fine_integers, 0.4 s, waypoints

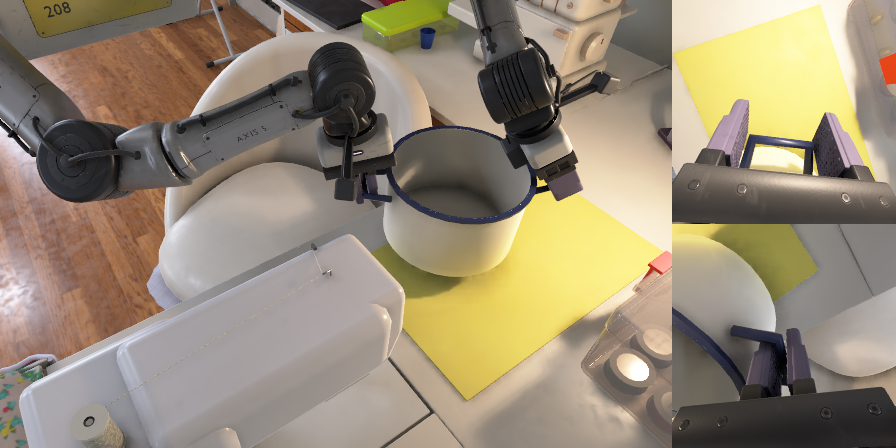R 515 190 911, 10 18 -98, -49 -85 -21, 10. L 652 432 921, 28 49 -83, 87 -50 0, 62. Base. Camera 939 -149 1397, -57 39 -72, 56 83 0
51466,18969,91079,-28411,7549,-758,960,65239,43176,92069,-23800,-13745,-7361,6222,0,0,0

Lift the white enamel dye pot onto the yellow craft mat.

54277,20603,91042,-28411,7515,-779,28,68030,44767,92087,-23801,-13746,-7363,5272,22,2,0
